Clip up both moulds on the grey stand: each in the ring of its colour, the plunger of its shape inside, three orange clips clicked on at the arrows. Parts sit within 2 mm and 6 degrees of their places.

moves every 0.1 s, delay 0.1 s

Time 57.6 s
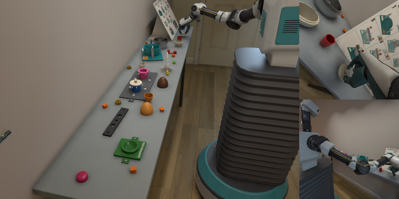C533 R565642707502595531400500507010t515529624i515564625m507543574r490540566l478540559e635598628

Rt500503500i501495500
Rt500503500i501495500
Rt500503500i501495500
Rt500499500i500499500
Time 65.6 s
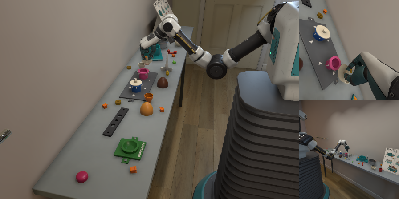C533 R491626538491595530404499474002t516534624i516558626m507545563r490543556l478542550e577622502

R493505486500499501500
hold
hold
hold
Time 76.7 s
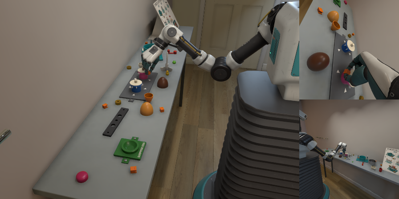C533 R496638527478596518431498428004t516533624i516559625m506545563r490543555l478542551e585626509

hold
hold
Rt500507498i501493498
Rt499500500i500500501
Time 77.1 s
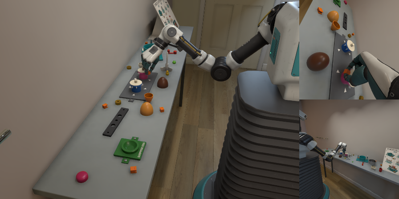C533 R496638527478596518431498428004t516533624i516559625m506545563r490543555l478542551e585626509

Rt500498500i500502500
Rt500496500i500504499
Rt500493500i500507499m500500502r500499502l500499501
Ri499507500m500497504r501496503l501497503
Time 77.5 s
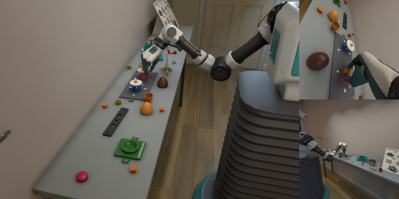C533 R496638528478596519431498428011t516528624i516564625m506545563r490543556l478541551e585626509

Rt499497500m500500505r500499505l501498505
Rm500500503r500499504
R503498496m500500502r500500506l500500502
R506498493501500500500i500499500m500501504l500500502
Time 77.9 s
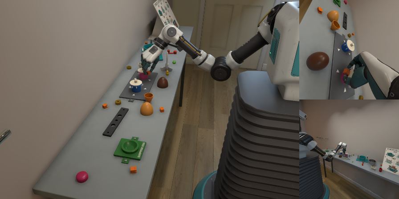C533 R496638527478596519431498428016t515525624i515568625m507544568r490540562l479539556e585626509

R509498491502500500500r500500504
R511498492502500501500m500501504l501500502
R513499497502500501500
R515500504l500500502
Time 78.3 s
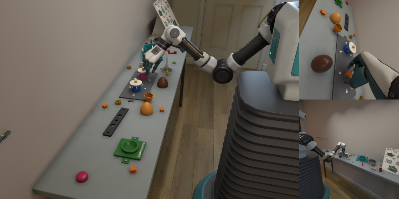C533 R500638525477595521431500428016t515525624i515568625m507544573r490540566l479539558e588629507

R512500508501500500500m500499501
R506499508l500500501
R499498506m500499501
R495497507
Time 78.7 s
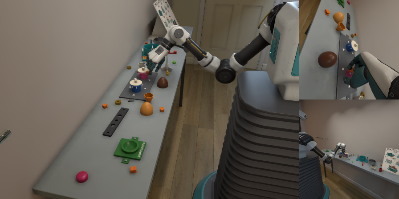C533 R502639528477595522431500428015t515525624i515568625m507543574r490540566l478539559e591630511

R494496508
R493495511i499501500
R493496511
R494496510
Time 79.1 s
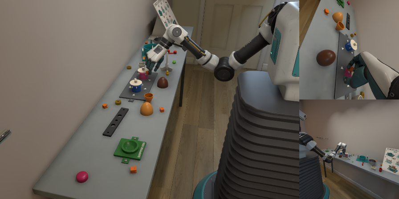C533 R502638530478596520432500427015t515525624i519568626m507543574r490540566l479539559e590628513

R496497506
R498498500i495499500
R501499495
R503498493
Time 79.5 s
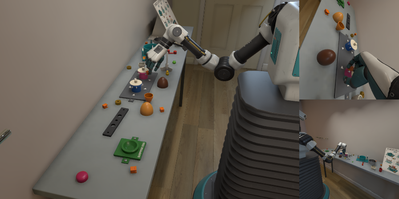C533 R502638529478595521432500427015t515525624i516568626m507543574r490540566l479539559e591629512

R504490493i496499499
R504477494
R504474495
R502483497i500501500
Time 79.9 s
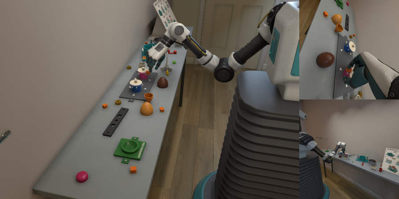C533 R503632528477595522431500428015t515525624i515567625m507543574r490540566l479539559e589628511

hold
hold
R501498499
R501497500t500498500i500502500
R502493507500502500500
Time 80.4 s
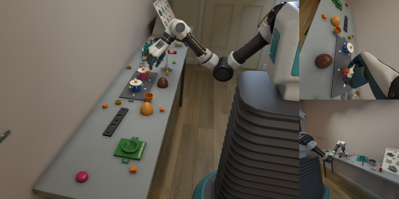C533 R503631528478595522431500428015t515525624i515568625m507543574r490540566l479539559e589628512

R503488516499504500500
R504484530498509500500
R505483542497514500500
R506481550496518500500
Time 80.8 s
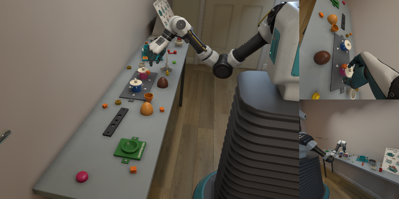C533 R504627536480595522425499434018t515523624i515570625m507543574r490540566l479539559e591624522

R507481552495520500500
R506481551495519500500
R506483547496518500500
R505486539497515501500
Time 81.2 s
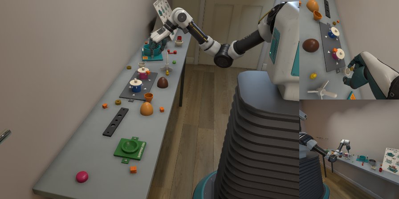C533 R507620557486597520410496456018t515523624i515570625m507543574r490540566l479539559e596616536

R504490528498511501500
R502493515
hold
hold
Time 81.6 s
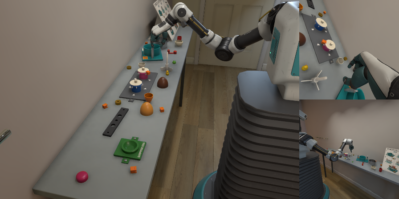C533 R508617568487597519405494468018t515523624i515570625m507543574r490540566l479539559e598613540

hold
B501497500
B505490500
R501499500 B510479500
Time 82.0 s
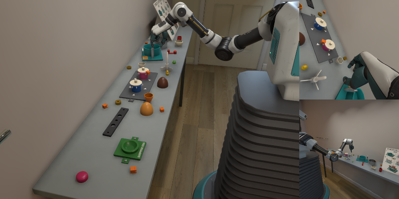C533 R508617568487597519406494468018t515523624i515570625m507543574r490540566l479539559e597613542

B516468501
B520458501
B524451500
B526445500
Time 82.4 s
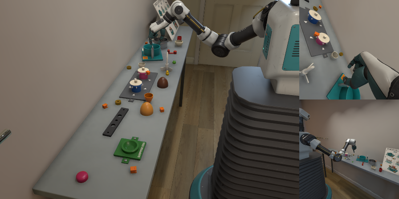C533 R504617584487597519406494468018t515523624i515570625m507543574r490540566l479539559e593613561

B527443501
B527444501
B526446501
B524450501
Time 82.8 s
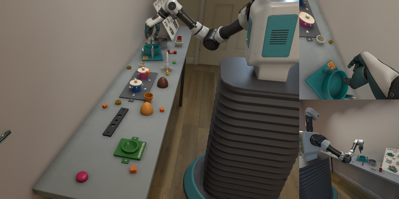C533 R499617612487597519406494468018t515523624i515570625m507543574r490540566l479539559e587613588

B521458501
B517466500
B511476500
B506487500
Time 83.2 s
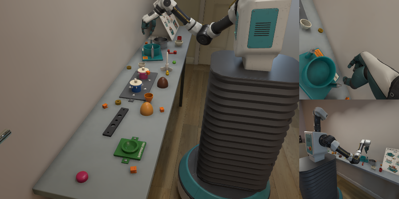C533 R494618631487597519406494467018t515523624i515570625m507543574r490540566l479539559e584613605

hold
hold
hold
hold
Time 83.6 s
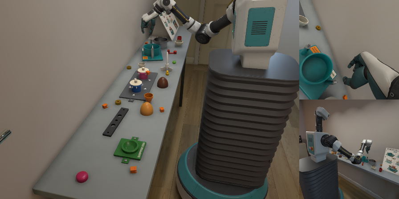C533 R494617632487597519406494467018t515523624i515570625m507543574r490540566l479539559e583613606

hold
hold
hold
hold
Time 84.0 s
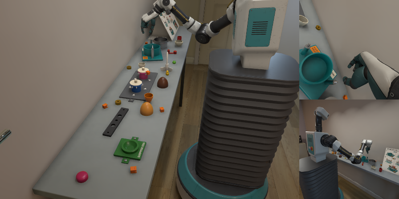C533 R494617633487597519406494467018t515523624i515570625m507543574r490540566l479539559e583613606

hold
hold
hold
R503500507500502500500
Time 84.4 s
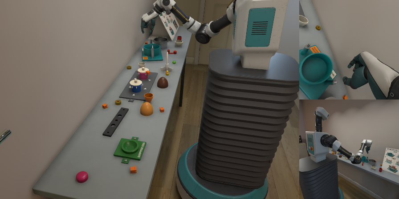C533 R494617633487597519406494467018t515523624i515570625m507543574r490540566l479539559e583613606

R505503517499505500500
R509507530498509501500
R511510538497512501500
R512513545497514501500
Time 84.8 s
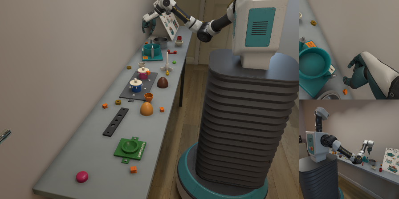C533 R497620643488598518403493478018t515523624i515570625m507543574r490540566l479539559e588611611

R512515548497515501500
R511518549497515502500
R510520547497515502500
R507523542498515502500
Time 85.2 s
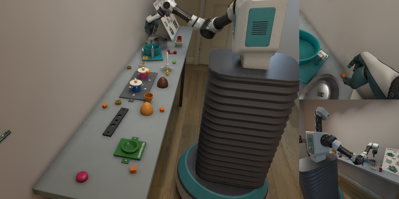C533 R501628663490598515400490499018t515523624i515570625m507543574r490540566l479539559e592607615

R503525535498513502500
R498524521499511502500
R494520508499508501500
R495511499
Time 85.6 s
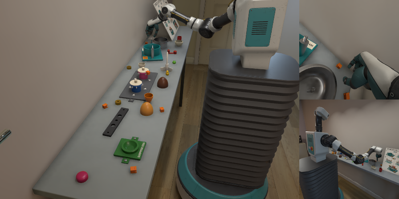C533 R501638673490599513402488515018t515523624i515570625m507543574r490540566l479539559e589608613

R498503497
hold
hold
hold
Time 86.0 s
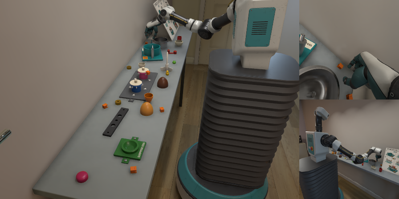C533 R500640673490599514402488516018t515523624i515570625m507543574r490540566l479539559e588608613

R494505496500501500500
R488512493500502500500
R486515491
R489514492501501501500
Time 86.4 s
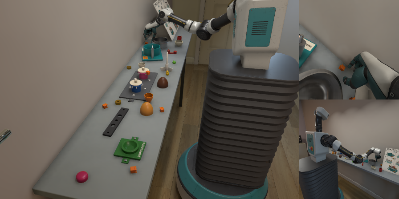C533 R496644671491599513402489517018t515523624i515570625m507543574r490540566l479539559e584609610

R494510495
R498507497
R499503499
R500500499500500500500
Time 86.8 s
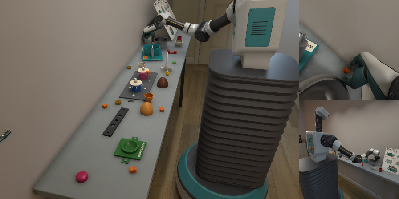C533 R494648670490598514402488518018t515523624i515570625m507543574r490540566l479539559e582611608

hold
R501499498
Rt500505500i500495500
Rt501505500
Ri500495500
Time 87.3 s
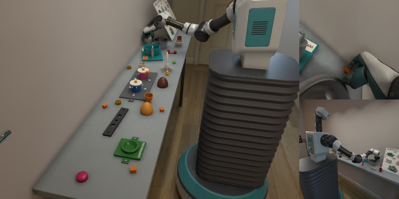C533 R494648670490599514402488518014t514526624i515567625m507543574r490540566l479539559e582610608

Rt501504500i501495500
Ri500495500
Rt500504500i500495500
Rt500504500i500495500
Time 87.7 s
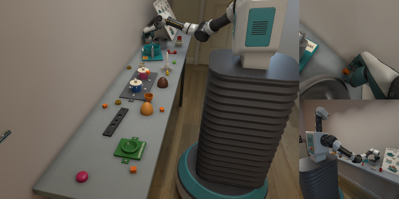C533 R494648670490599514402488518007t515530624i515561626m507543574r490540566l479539559e582610608

Rt500504500i501495500
Rt501502499i501497499
Rt501507498i501492497m500500498r500500498l500500499
Rt502512496i502488495m500500497r500500497l501500497
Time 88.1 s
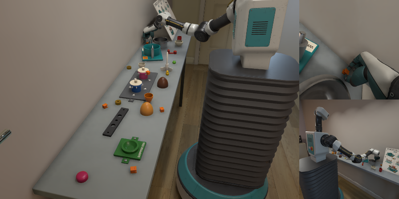C533 R494648670490599514402488518005t515531624i516558625m507543574r490540566l478539559e582610608

Rt502514496i502487495m500500497r500500497
Rt502515496m500500497r500500497l501501497
Rt502514496i502488496m500500497r500500497
Rm500500497r500500497l500501498
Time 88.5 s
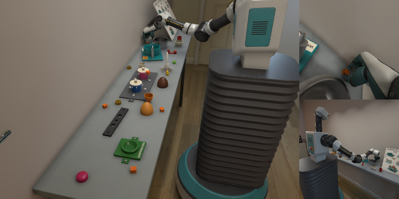C533 R494648670490599514402488518004t515532624i516557625m507543570r490540562l479540555e582611608

Rm500500497r500500497l500500498
hold
Rm500500497r500501497l500501498
R503494499
R506486499m500500497l500501498
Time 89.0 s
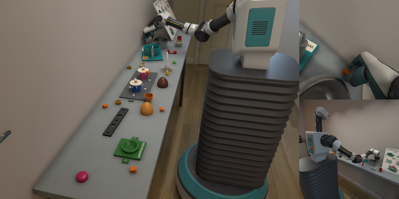C533 R494648670490599514402488518004t515532624i516558625m507544566r490541558l479541553e582611608

R507475493m500501498r499501499l500501499
R506465482
R503461470500500499500
R499461461m500501499r500501499
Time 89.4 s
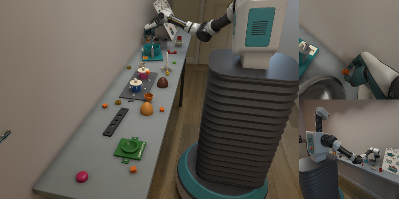C533 R496638666490598514402488518004t515532624i516558625m507544563r490542557l478542551e587612609

R496462457
R494464455500500499500
R494466455
R493468457
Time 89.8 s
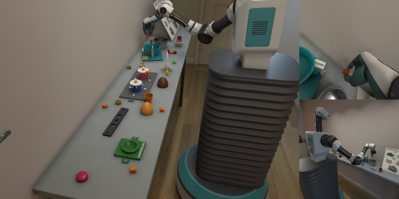C533 R494624649491599515402489518005t515532624i516558625m507545563r490543556l478542551e585615605

R494472463
R495479470
R497487481499500499500
R499493491
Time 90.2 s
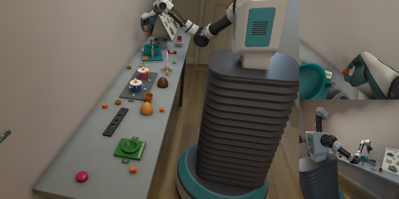C533 R492615636492599514402489518005t515532624i516558625m507545563r490543556l478542551e578616599

hold
hold
hold
B498507500
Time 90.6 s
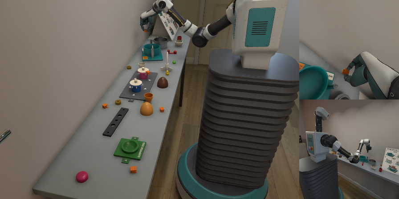C533 R492614635492599514402490518005t515532624i516558625m507545563r490543556l478542551e577616599

B495518500
B491530500
B487540500
B485548500
